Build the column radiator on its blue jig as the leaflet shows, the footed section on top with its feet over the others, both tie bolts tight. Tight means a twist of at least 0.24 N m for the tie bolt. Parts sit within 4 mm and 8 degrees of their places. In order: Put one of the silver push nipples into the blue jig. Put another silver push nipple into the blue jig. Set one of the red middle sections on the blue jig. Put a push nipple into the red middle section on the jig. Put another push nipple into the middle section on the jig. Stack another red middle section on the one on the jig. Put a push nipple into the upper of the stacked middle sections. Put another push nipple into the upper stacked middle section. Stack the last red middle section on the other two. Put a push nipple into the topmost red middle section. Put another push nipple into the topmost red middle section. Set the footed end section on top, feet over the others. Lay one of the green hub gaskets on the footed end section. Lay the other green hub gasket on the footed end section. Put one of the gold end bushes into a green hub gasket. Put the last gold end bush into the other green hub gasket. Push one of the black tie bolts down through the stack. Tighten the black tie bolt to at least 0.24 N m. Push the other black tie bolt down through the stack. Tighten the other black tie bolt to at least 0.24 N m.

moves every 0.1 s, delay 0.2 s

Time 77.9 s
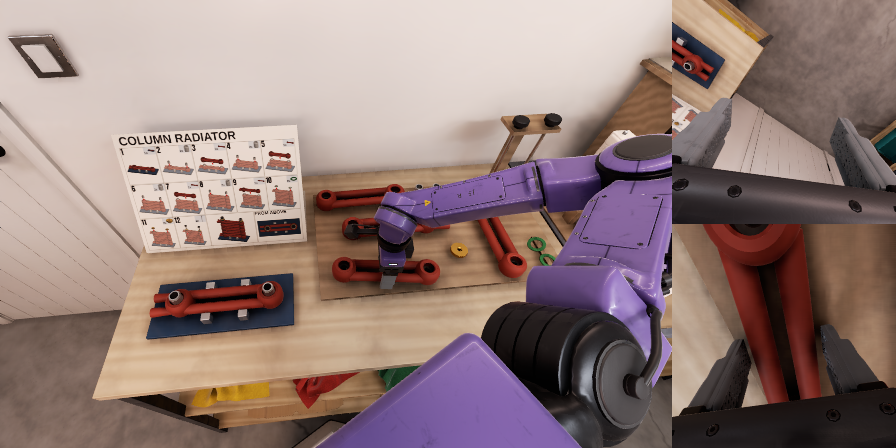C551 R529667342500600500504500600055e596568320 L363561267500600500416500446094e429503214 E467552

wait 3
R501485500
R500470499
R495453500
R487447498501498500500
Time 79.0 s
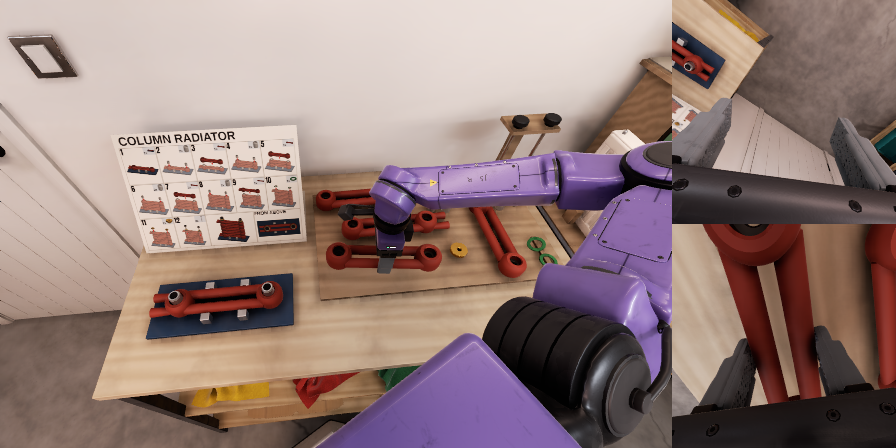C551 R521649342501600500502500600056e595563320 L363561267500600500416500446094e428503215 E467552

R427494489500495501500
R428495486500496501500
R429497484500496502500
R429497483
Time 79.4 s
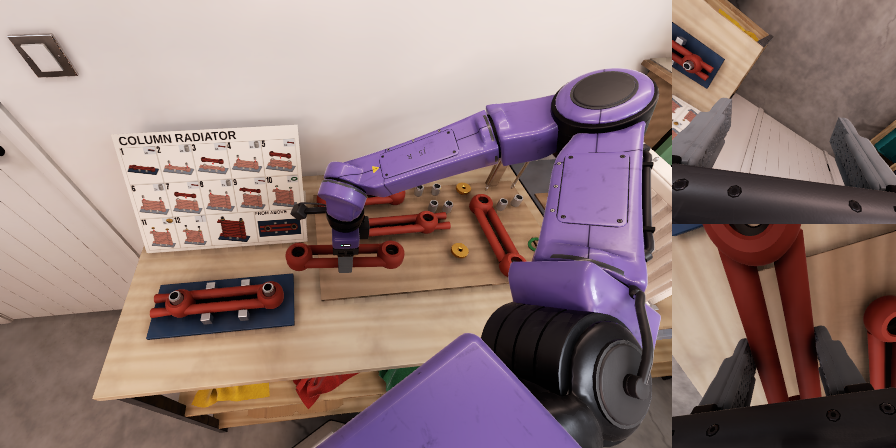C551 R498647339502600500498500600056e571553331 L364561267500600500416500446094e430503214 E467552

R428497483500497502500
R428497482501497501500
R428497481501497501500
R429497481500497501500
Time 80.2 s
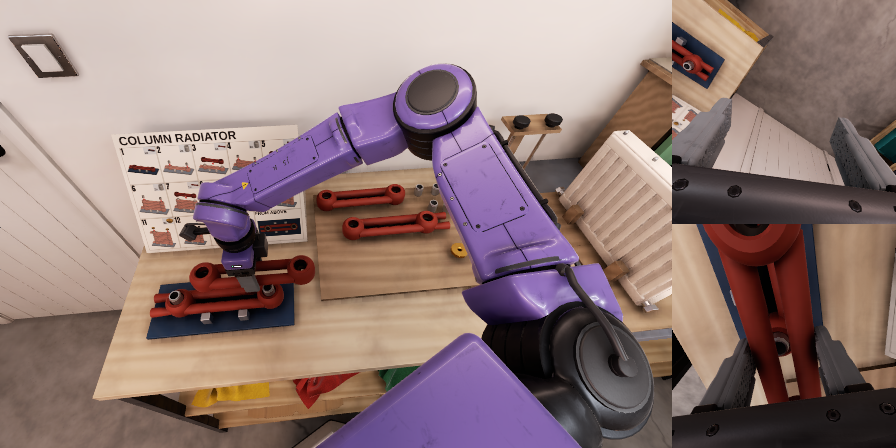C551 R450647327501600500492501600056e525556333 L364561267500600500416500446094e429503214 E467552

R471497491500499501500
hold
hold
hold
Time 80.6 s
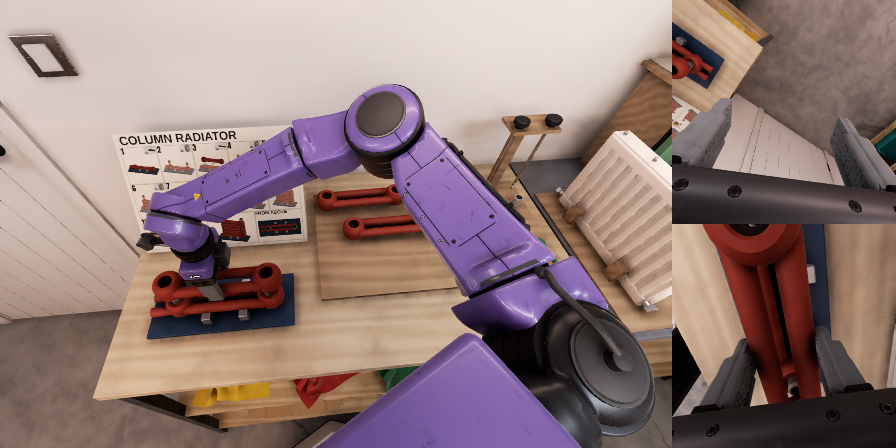C551 R438647324501600500490500600056e514559329 L364561267500600500416500446094e430503214 E467552

hold
R498505500
R497513500
R498518499
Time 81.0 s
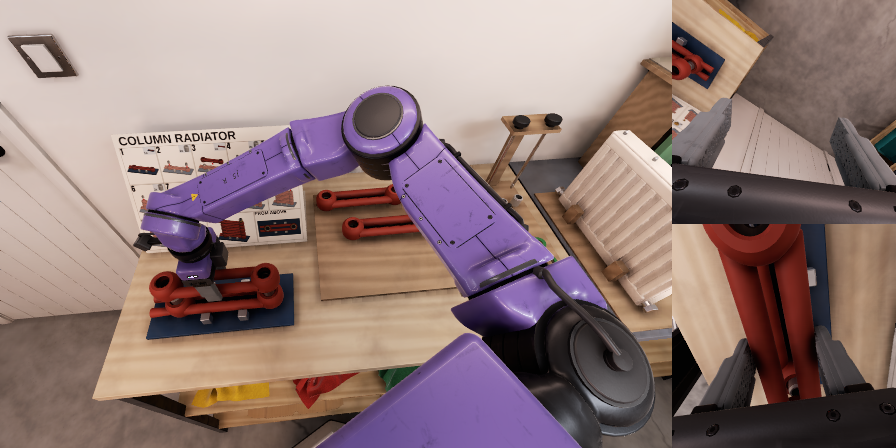C551 R437647324500600500490500600056e514559329 L363561267500600500416500446094e429503214 E467552

R499517499
R500515499
R501513500
R501508500
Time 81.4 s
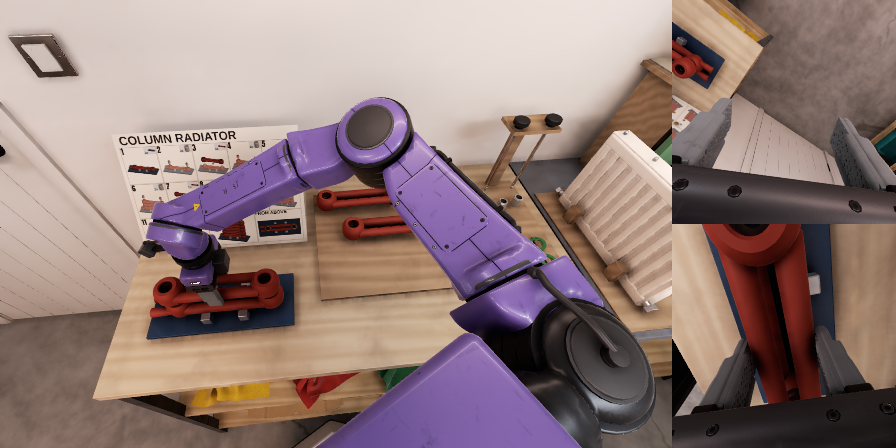C551 R436654324500600500491500600056e512563329 L364561267500600500416500446094e429503214 E467552

hold
R500501500
hold
hold
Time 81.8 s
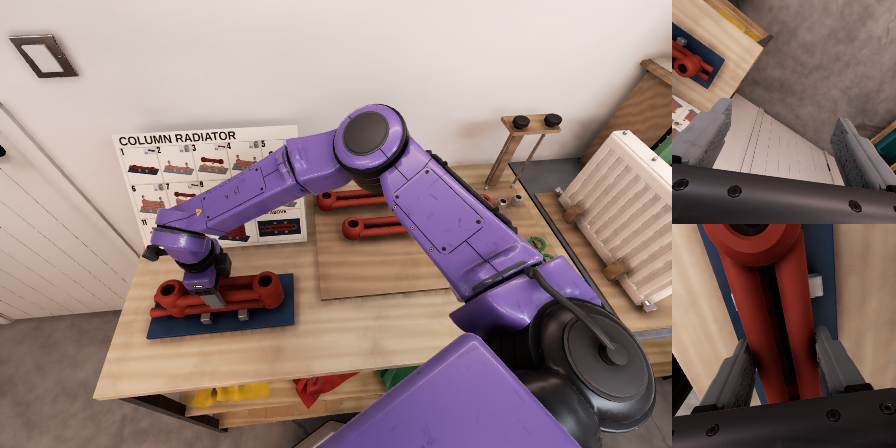C551 R436656324500600500491500600056e512564329 L363561267500600500416500446094e429503215 E467552

R500501500501500500515
R500500500501500500511
hold
hold
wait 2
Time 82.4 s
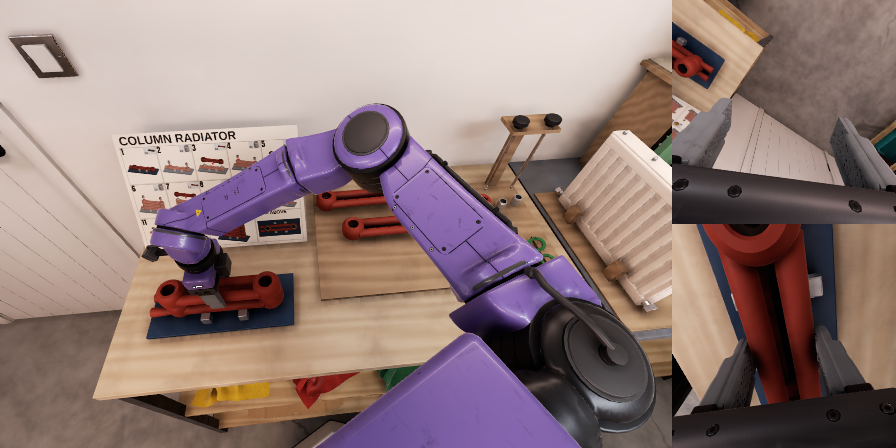C551 R436656324500600500491500600056e512564329 L363561267500600500416500446094e429503215 E467552

hold
hold
R501486500
R502473500
R505465502500499500500
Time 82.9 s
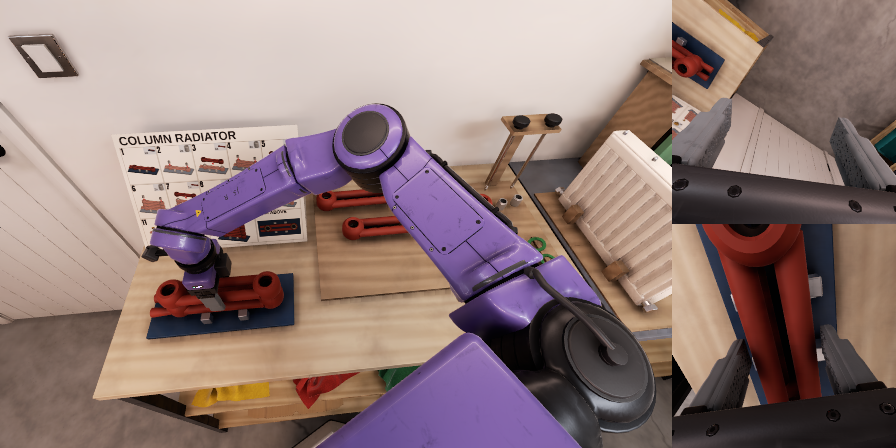C551 R436656324500600501490499600067e512564329 L363561267500600500416500446094e429503215 E467552

R512467505500498500500
R527475513500496500500
R543483522500496500500
R555492528499496500500
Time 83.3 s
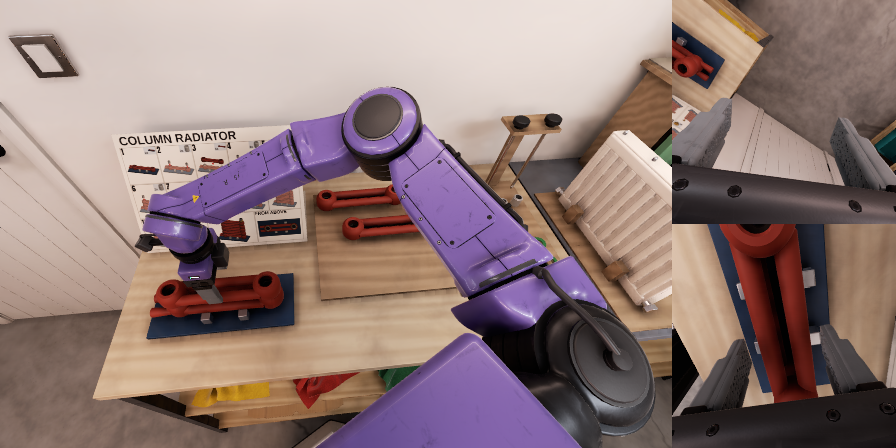C551 R439645325500600501489499599067e518556330 L363561267500600500416500446094e429503215 E467552

R560497530499497499500
R562500531499496499500
R561500530500496499500
R561501530500495499500
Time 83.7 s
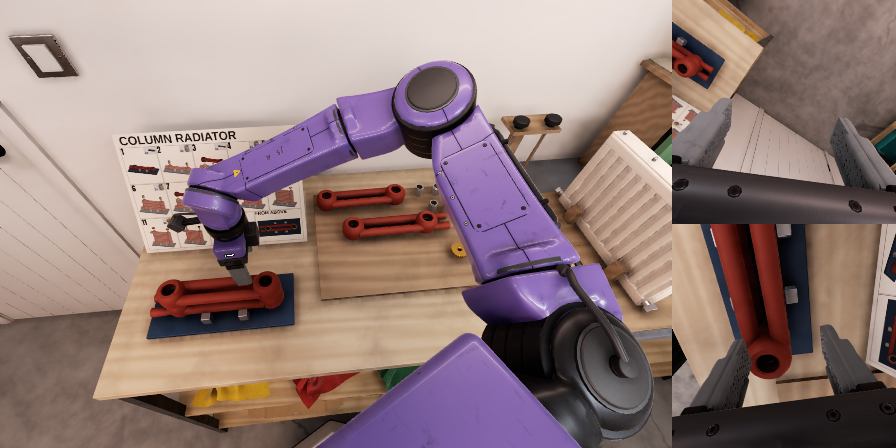C551 R457641334499600501484499599067e536553335 L363561267500600500416500446094e429503214 E467552

R561502530500495499500
R562503531500495499500
R562504531500495499473
R562506531500495499500
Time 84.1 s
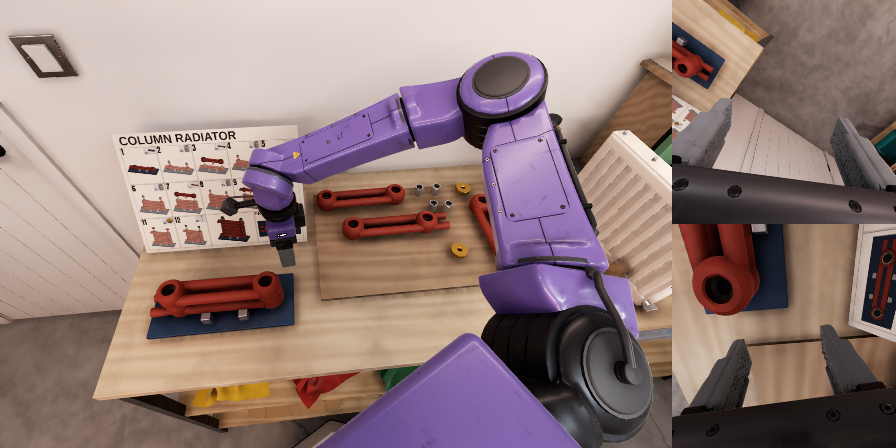C551 R478642345500600501479499598067e556552335 L363561267500600500416500446094e429503215 E467552

R561507530500495499500
R561507531500495499500
R561508531500496499500
R561509531500496499500
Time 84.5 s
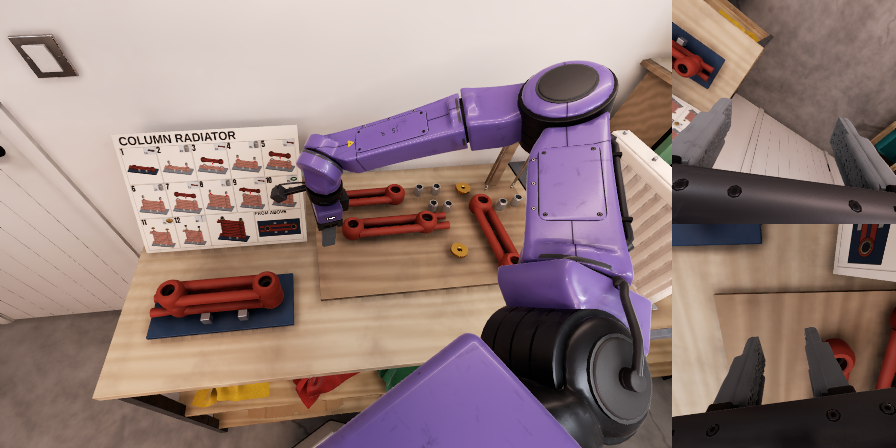C551 R498643355499600501473499596040e574554331 L363561267500600500416500446094e429503214 E467552

R561509530500496499500
R561509531500496499500
R561510531500496499500
R562511531500497499500
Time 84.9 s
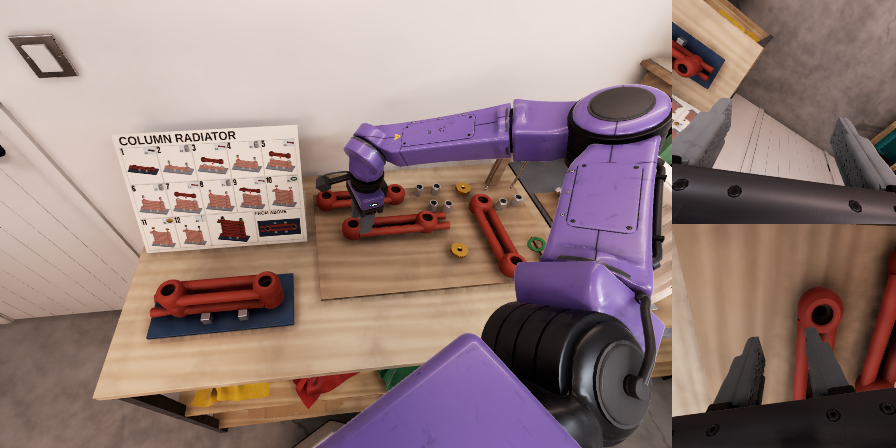C551 R519646365499600500468499595040e588559325 L363561267500600500416500446094e429503214 E467552

R562511530500497499500
R562511530500497499500
R562511531500496499500
R562512531500496499500
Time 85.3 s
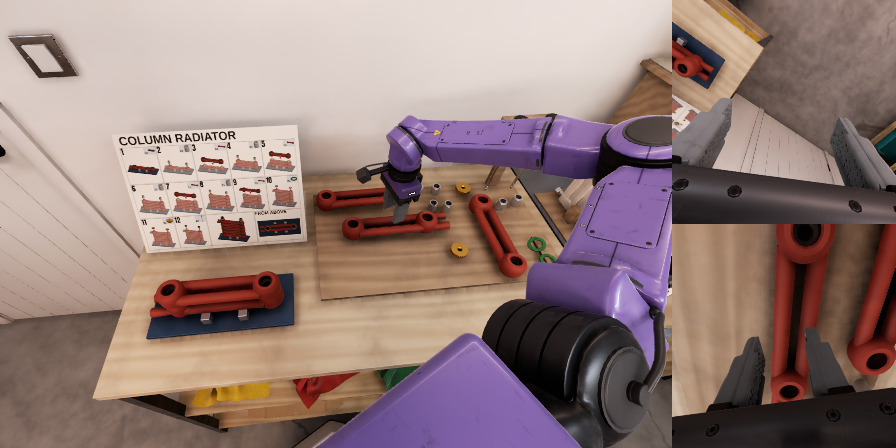C551 R540649376499600500464500593040e596565319 L363561267500600500416500446094e429503214 E467552

R561512531
R561513530500497499500
R559512529500497499500
R551510526501497499500
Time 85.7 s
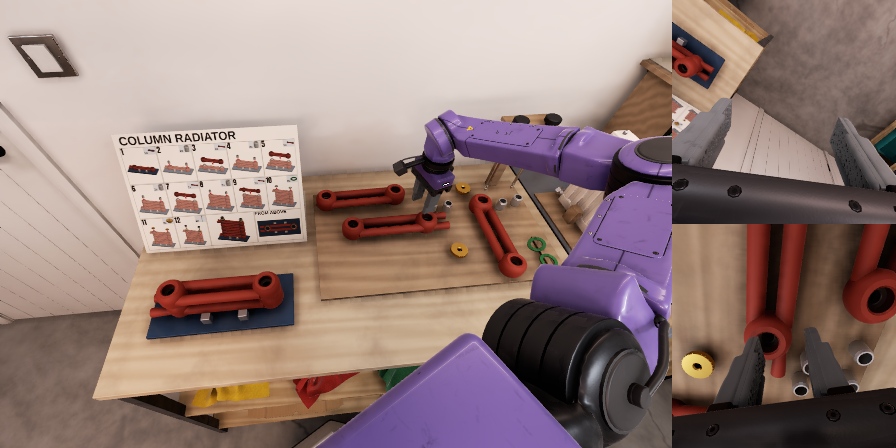C551 R561653386499600500460500592040e599568318 L363561267500600500416500446094e429503214 E467552

R539507520501497499500
R523504512
hold
R503500502
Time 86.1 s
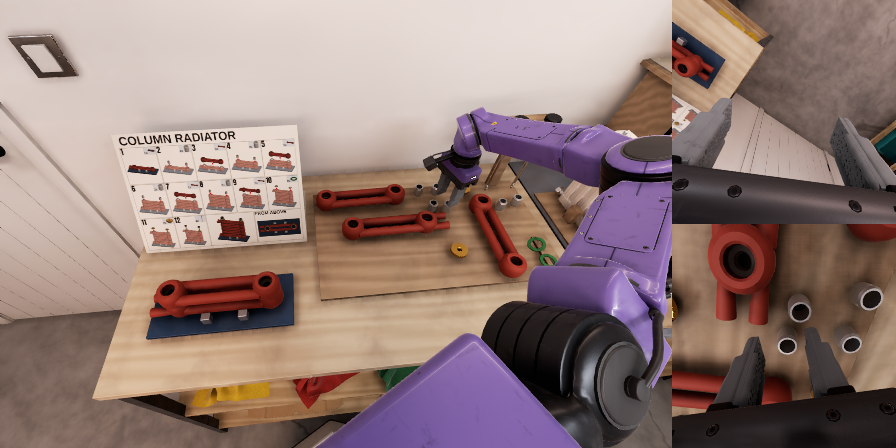C551 R577657394500600500457500590040e596568320 L363561267500600500416500446094e429503214 E467552

hold
hold
R499510499
R499519499
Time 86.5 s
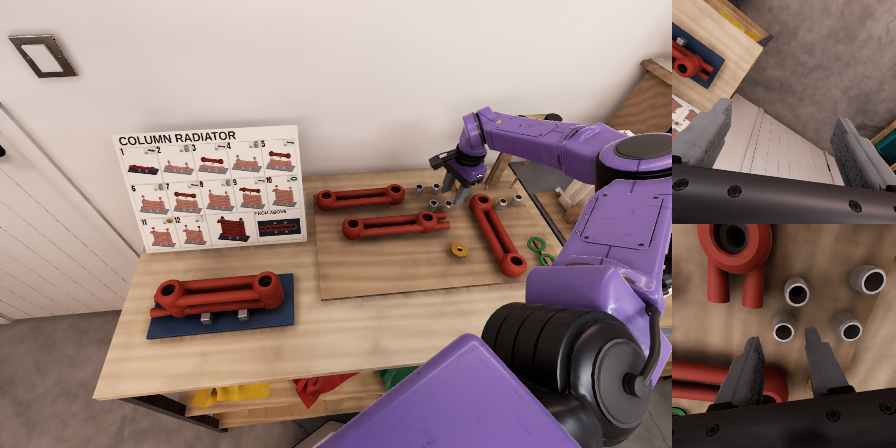C551 R579657395500600500456500590040e596568320 L363561267500600500416500446094e429503215 E467552

R499526499
R499524500
R499517500
hold
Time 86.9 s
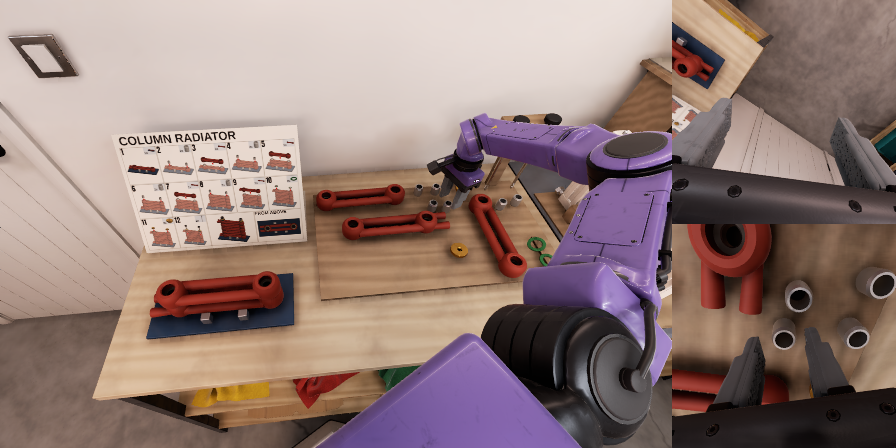C551 R579663395500600500457500590040e593569323 L363561267500600500416500446094e429503214 E467552

hold
R500499499500501500473
hold
R500500500500500500500
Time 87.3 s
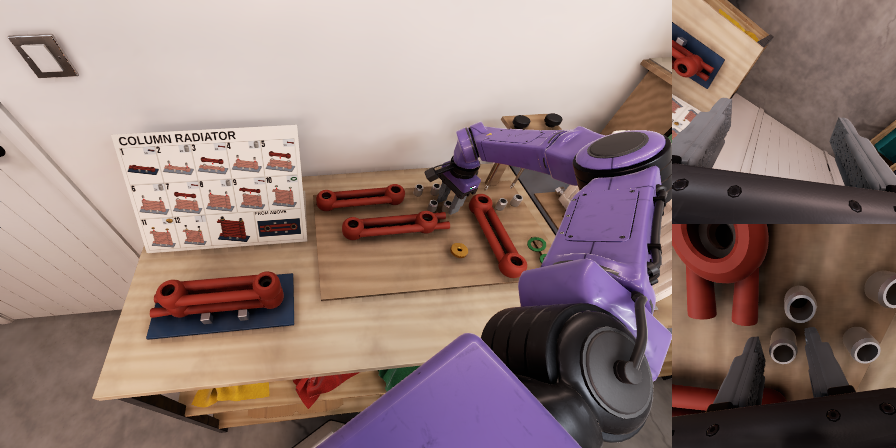C551 R578666395500600500457500590040e592570323 L363561267500600500416500446094e429503214 E467552

hold
hold
hold
R501486500
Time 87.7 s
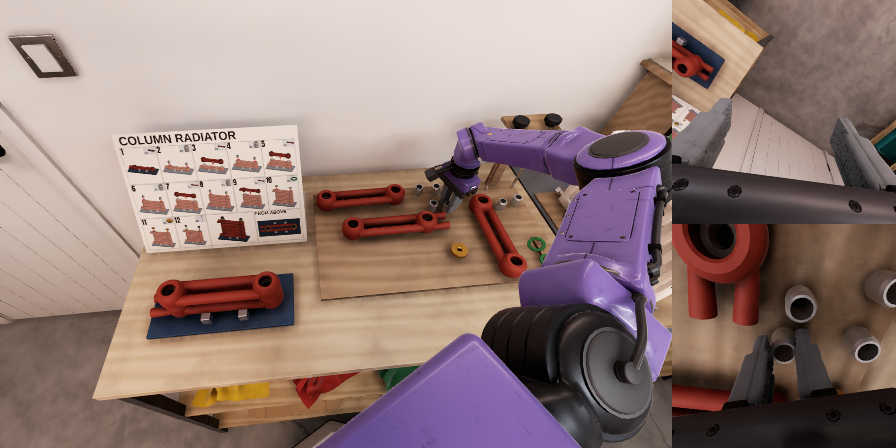C551 R578666395500600500457500590024e592570323 L363561267500600500416500446094e429503215 E467552

R499472499
R488459494
R475458488
R459465481
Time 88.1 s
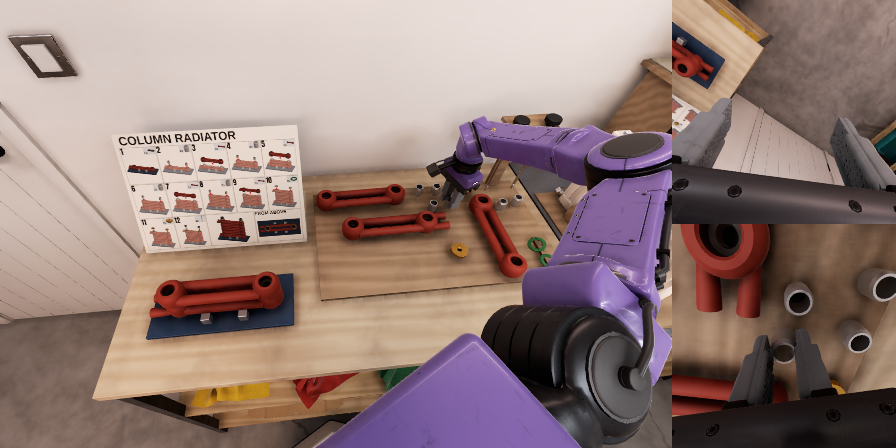C551 R578659394500600500457500590024e596568320 L363561267500600500416500446094e429503214 E467552

R447475476
R440485473
R437491472
R437493472
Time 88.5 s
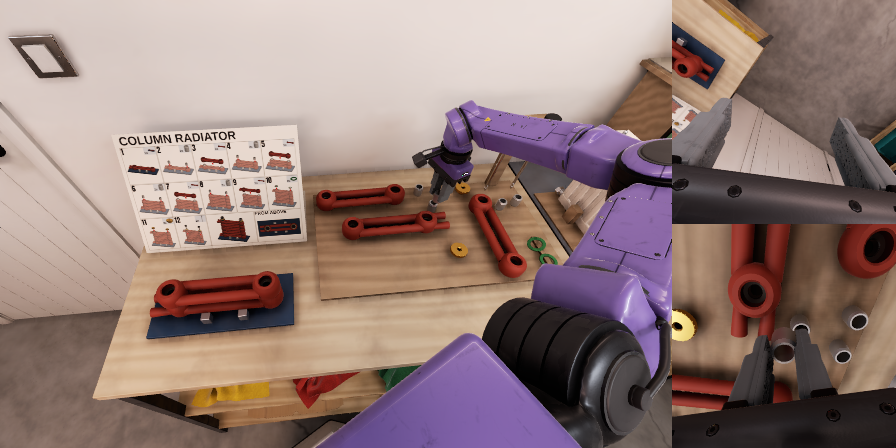C551 R562649387501600501457500590024e599567317 L363561267500600500416500446094e429503215 E467552

R437494471
R436493471
R436494471
R436494472
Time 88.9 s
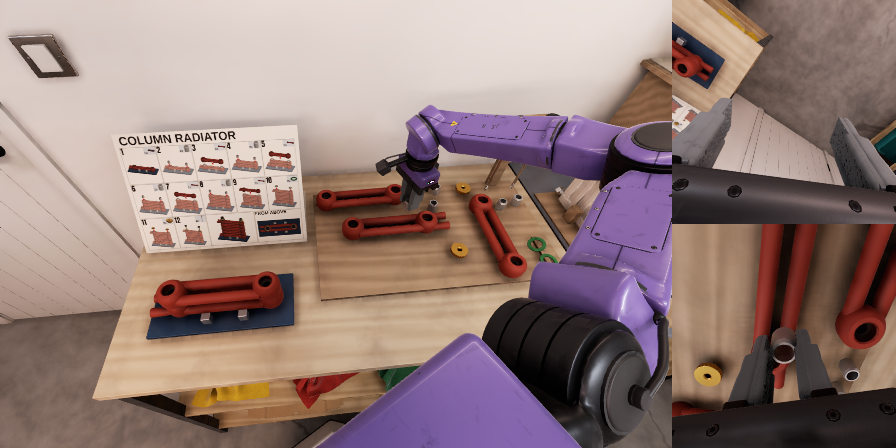C551 R540647378501600500457500590024e594562321 L363561267500600500416500446094e429503214 E467552

R436494472
R436493472
R436493471
R436494471
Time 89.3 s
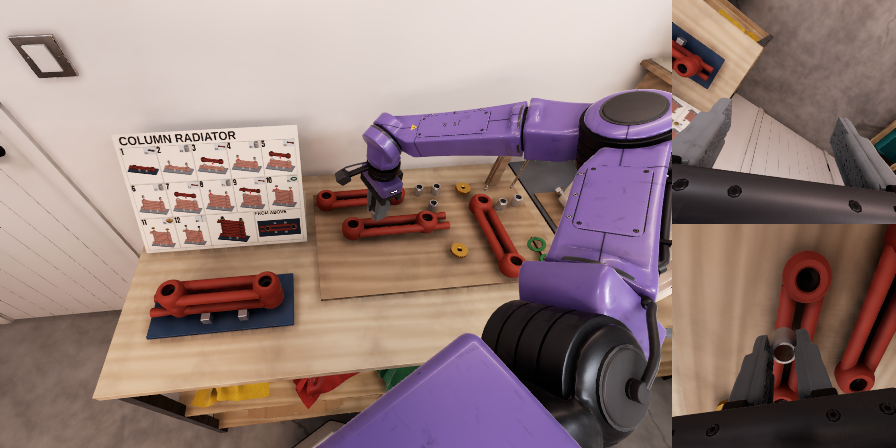C551 R518645368501600500457500590024e583556327 L363561267500600500416500446094e429503214 E467552

R436494470
R436494471
R435494472
R435494472
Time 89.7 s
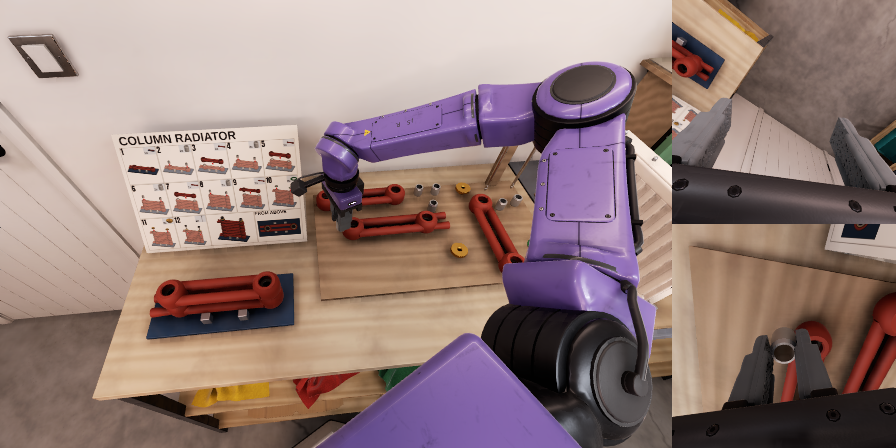C551 R497643359501600500457500590024e567552333 L363561267500600500416500446094e429503214 E467552

R436494471
R436493471
R436493471
R435493471
